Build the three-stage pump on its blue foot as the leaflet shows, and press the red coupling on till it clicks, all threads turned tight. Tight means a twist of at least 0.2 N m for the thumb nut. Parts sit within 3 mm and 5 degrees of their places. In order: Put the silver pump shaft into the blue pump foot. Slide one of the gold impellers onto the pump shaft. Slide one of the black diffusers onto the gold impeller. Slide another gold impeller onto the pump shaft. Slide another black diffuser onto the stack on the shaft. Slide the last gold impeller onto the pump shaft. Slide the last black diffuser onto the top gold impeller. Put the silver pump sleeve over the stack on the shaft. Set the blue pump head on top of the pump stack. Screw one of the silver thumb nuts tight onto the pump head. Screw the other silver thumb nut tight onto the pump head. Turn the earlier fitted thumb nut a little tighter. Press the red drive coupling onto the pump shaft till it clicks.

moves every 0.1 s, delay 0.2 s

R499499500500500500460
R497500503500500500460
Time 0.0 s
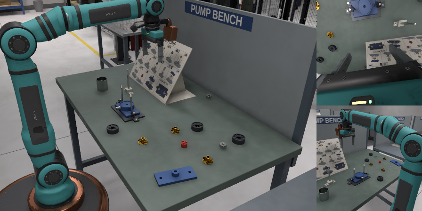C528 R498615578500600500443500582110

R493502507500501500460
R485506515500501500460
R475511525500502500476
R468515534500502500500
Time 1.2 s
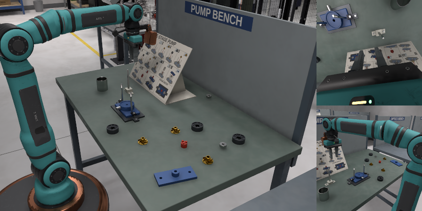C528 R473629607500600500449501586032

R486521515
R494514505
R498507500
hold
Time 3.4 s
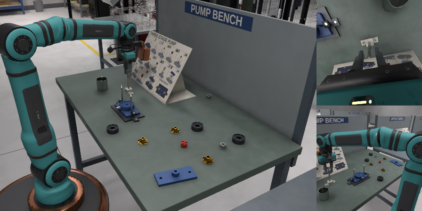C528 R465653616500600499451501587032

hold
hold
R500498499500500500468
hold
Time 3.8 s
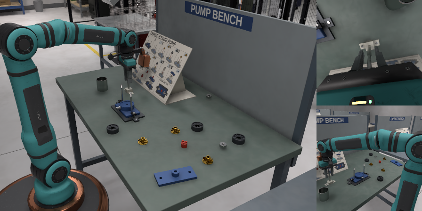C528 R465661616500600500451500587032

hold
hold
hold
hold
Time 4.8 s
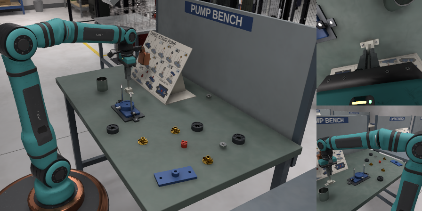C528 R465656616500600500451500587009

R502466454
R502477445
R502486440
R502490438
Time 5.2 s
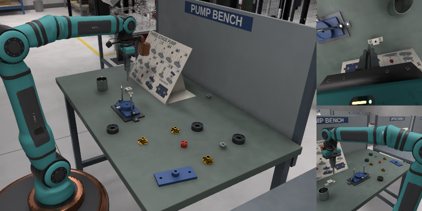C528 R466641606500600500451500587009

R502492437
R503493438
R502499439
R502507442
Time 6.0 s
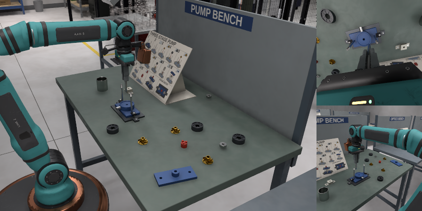C528 R468639565499600501451499587009

R499514497
hold
R499500500
hold
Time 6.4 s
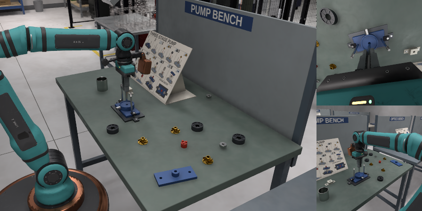C528 R468648560500600500451500587009

hold
R500503500500499500500
R500508500
R500512500
R500514499
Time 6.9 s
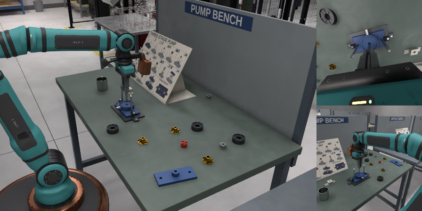C528 R468649560500600500451500587009

R499514499
R499512499
R499507500
hold
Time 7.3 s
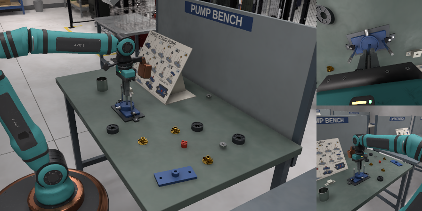C528 R468654560499600500450500587009

hold
hold
R500500499501500499517
hold
hold
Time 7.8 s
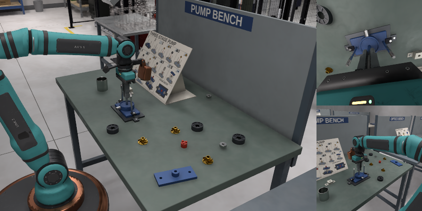C528 R468656560500600499450500587009

R499499500500500500500
R499495500
R499487500
R499473500
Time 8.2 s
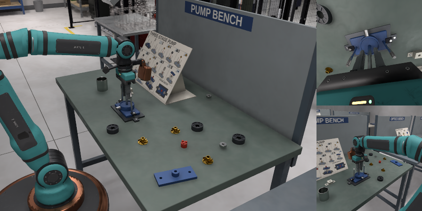C528 R468656560500600500450500587026

R499457500
R500445496
R503440489499500502500
R507453475498500504510
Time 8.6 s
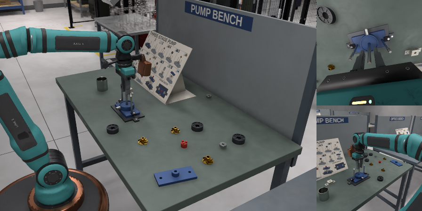C528 R468648560500600500450500587026

R513477459496500506500
R517502447495500507500
R519519442495500508500
R519527441495500508500
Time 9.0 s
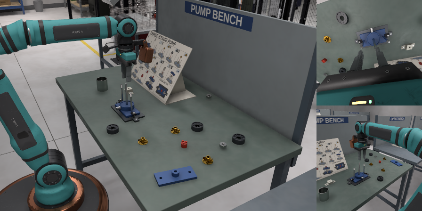C528 R471632553497600498450500587036

R519530441495500508500
R518531441495500508500
R518531441494500508500
R518531442494500508500
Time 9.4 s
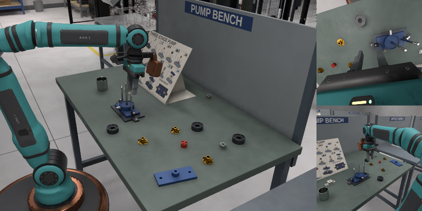C528 R478639533487599493450499587036

R518531442494499508500
R517532444495499507500
R516533447495500507500
R512531458496500505500
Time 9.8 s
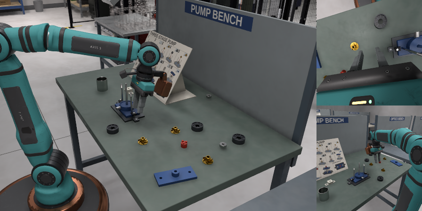C528 R484650513477597488451499587036

R507527474
R503519488498499501500
R500511497
hold
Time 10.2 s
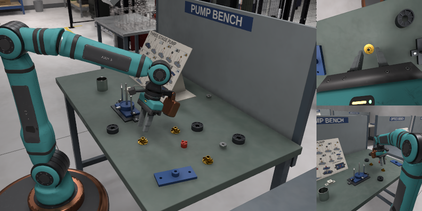C528 R490661498471594484451499587036

hold
hold
hold
hold
R498499500
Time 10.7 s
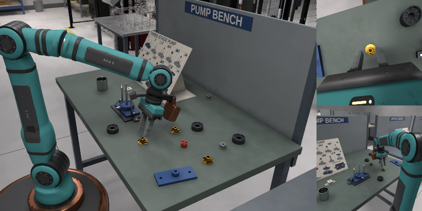C528 R490664497470594483450500587036

R498499501
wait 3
R499502500500503500500
R499505500500506500500
R498511501500509500500
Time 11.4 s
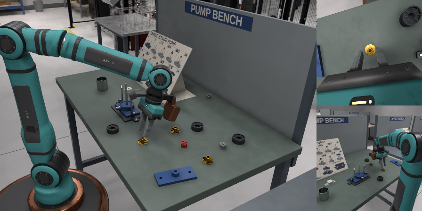C528 R490664497470594483450500587036

R498515501500510500500
R498515501
R499512500500504500500
R499507500
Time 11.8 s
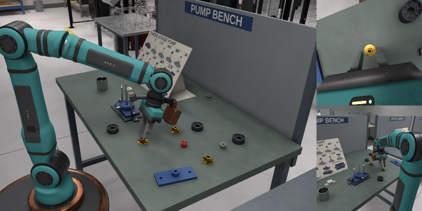C528 R489668497469594485458500591036

hold
hold
R499499500500500499464
hold
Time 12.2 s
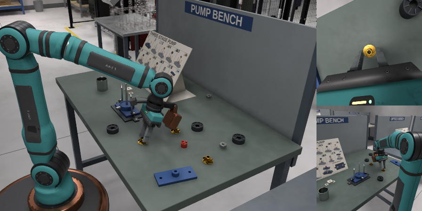C528 R489672497468594487461500592036

hold
hold
hold
hold
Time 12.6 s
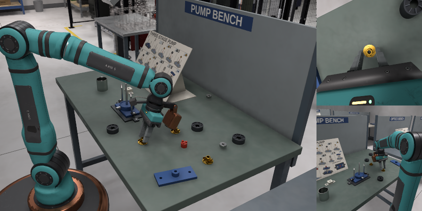C528 R490672497469594487461500592036

hold
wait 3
R499491501
R498483503
R495471512500499500500
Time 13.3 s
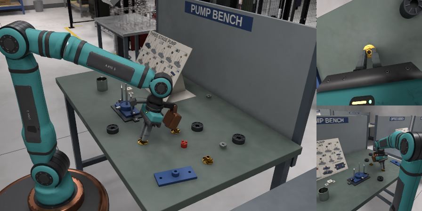C528 R490672497469594487461500592015

R490463525
R485460539500498500500
R482461548500498500500
R481464552501497501500
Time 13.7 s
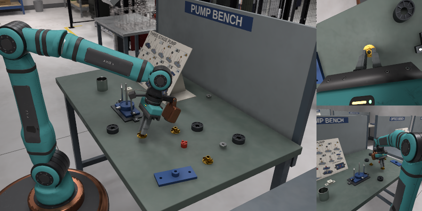C528 R488664501469594486461500592015

R481465554501497501500
R481465554501497500500
R480465554501498500500
R480465554501498500500
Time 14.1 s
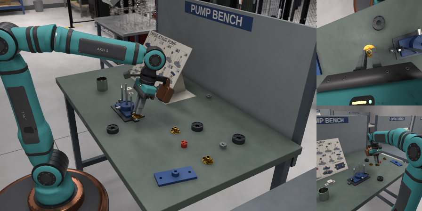C528 R482651518469594485457501590015

R481466554501498501500
R481465554500497501500
R481467554500497501500
R481474552
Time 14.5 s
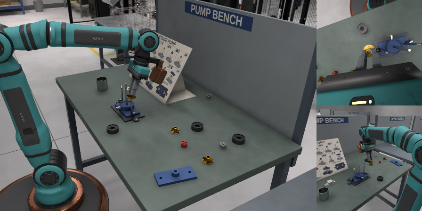C528 R476638537470594484454501589015

R483485548501498500500
R488500533
R493510518
R497511506
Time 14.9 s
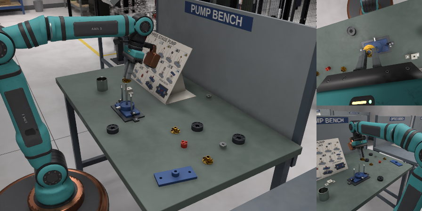C528 R469629556471594482451501587015

R499507501
hold
hold
hold
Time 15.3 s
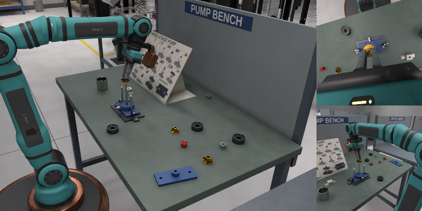C528 R468632560470594483451500587015

R499504499
R499509499
R499518499
R499524500
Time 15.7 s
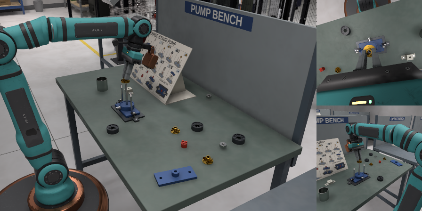C528 R468633560470594483451500587015

R499530500
R500533500
R499534499
R499535499
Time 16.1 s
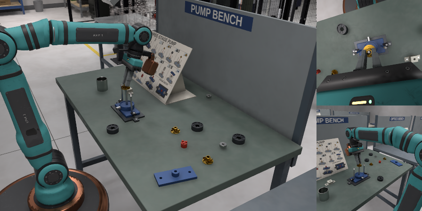C528 R468643560470594483451500587015

R499534499
R499533499
R499526500
R499518500
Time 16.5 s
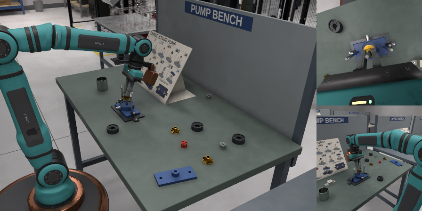C528 R468655560470594483451500587015

R499510500
hold
hold
R499500500500500500513
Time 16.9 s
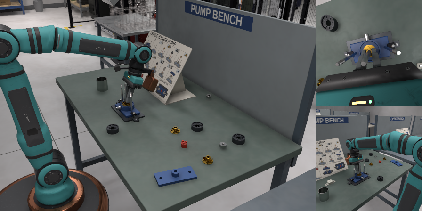C528 R468662560471594483451501587015

hold
hold
hold
R499498499
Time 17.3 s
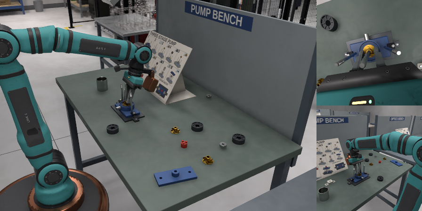C528 R468662560471594483451501587028

R499493499
R499485499
R499470500
R500457500
R499447499
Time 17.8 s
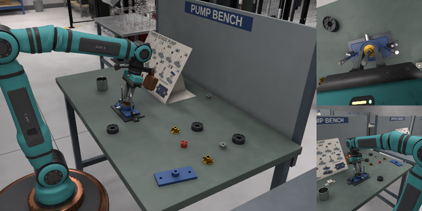C528 R468659560470594483451501587028

R498446495500500500540
R494463480500502501540
R489486463500504501534
R485507451500506501500
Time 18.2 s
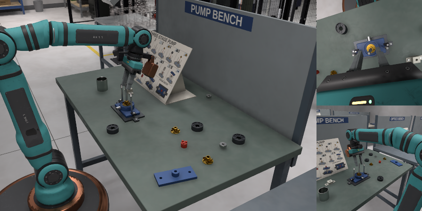C528 R468642559471594483451501587049

R484517447500506500500
R484522446500506500500
R484524445500506500500
R484525446499506500500
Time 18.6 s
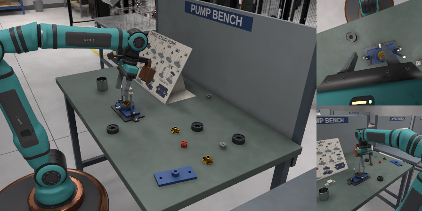C528 R463644543469594486457499590072

R485527448499506499500
R488532458499505499500
R491536469
R495533482499502500500
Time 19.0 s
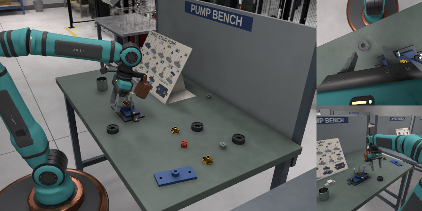C528 R458653524468594488464499593072

R497525491
R498514497
R499505499
hold
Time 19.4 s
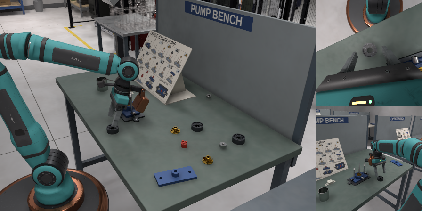C528 R457664518467594489467500594072

hold
R499503500
R499508499
R500515499
R500518499
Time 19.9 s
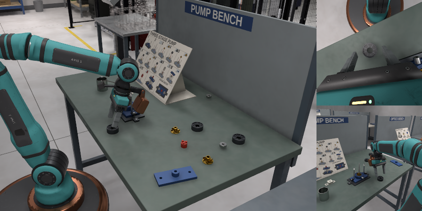C528 R457665518468594488467500594072

R500517499
R499513500
R499508500
hold
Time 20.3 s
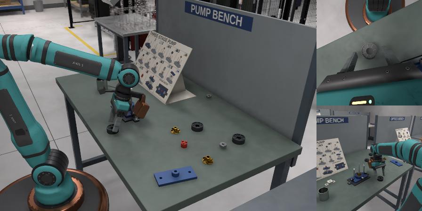C528 R457670518467594488467500594072

hold
R499499499500499500460
R499499499500499500460
R499499500500500500460
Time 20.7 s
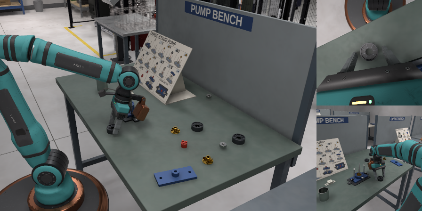C528 R457673518468594488467500594072

R499499500500500500490
R499499500500500500490
R499499499500500500490
hold
hold
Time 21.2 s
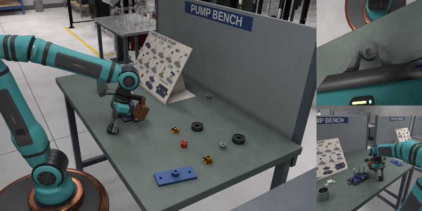C528 R457673518467594488466500594049

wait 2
R500492500
R500484501
R501469504
R502458510500499499500
R505453521500497500500
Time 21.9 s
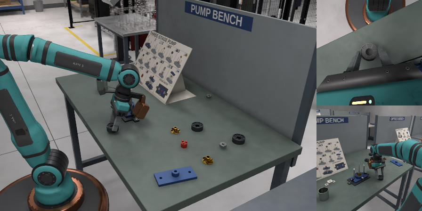C528 R457669518468594488466500594049

R507454532500496500500
R510457541500495501500
R511459545501495501500
R512460546501495501500
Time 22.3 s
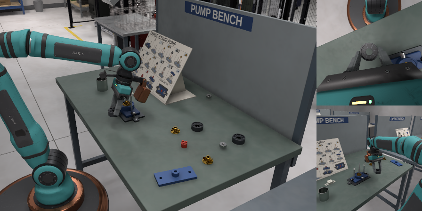C528 R459654526469594487463501593049

R512461546501495500500
R512461547501495500500
R512462547501495500500
R512471545500495501500
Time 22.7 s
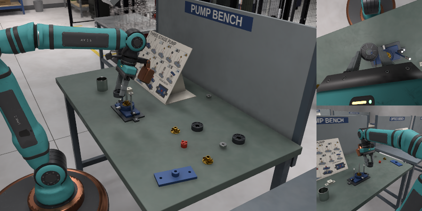C528 R464638545470594485456501590049

R511483541500495501500
R507499528
R503509515
R500510504
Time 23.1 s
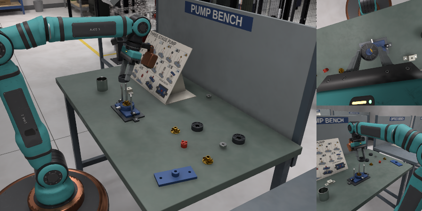C528 R468631558470594483451501587049

hold
hold
hold
R499504500
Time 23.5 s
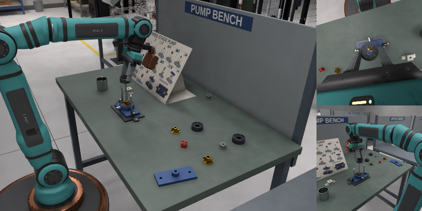C528 R468633560470594483451500587049

R499511500
R499521500
R499530500
R499537499
R499540499
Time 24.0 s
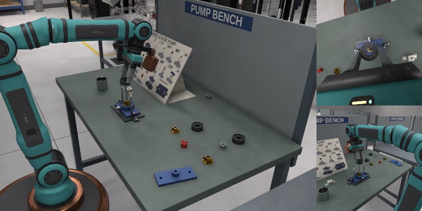C528 R468638560470594483451500587049

R499540499
R499538500
R499532500
R500524500
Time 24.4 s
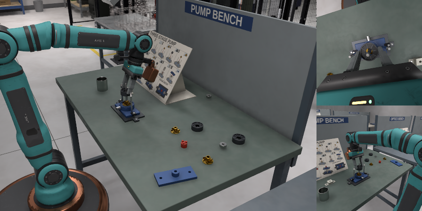C528 R468653560470594483451500587049

R500517500
R499512499
R499507499
hold
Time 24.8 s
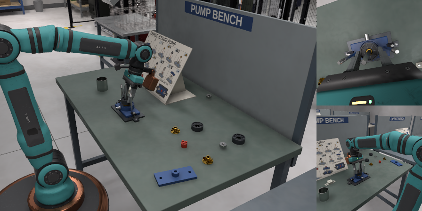C528 R468661560470594483451500587049

hold
R499500500500500499510
R499500500500500499507
hold
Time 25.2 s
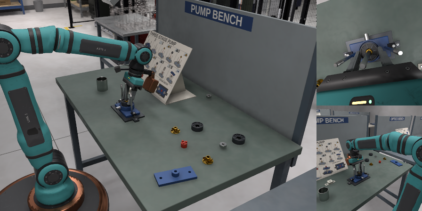C528 R468663560470594483451500587049

hold
R500498499
R500492499
R499484500
R499468500
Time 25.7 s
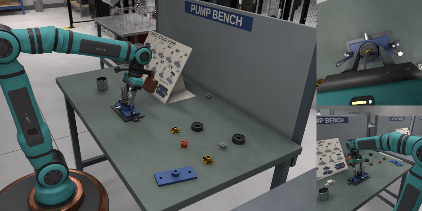C528 R468663560471594483451500587056

R499454500
R500443499
R502441497501500500479
R512451489501500498500
